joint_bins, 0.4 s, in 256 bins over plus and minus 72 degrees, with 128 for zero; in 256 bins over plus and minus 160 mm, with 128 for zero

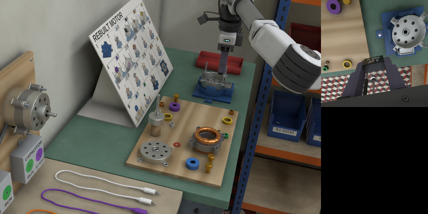R joints -57 105 73 122 68 96 112, 618 -50 149, 0 0 -100, -1 -100 0, 35. Torso joints 587. Camera 635 1193 737, 11 -84 -53, -98 -18 8

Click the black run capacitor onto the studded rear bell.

146 129 135 133 131 120 112 60 128
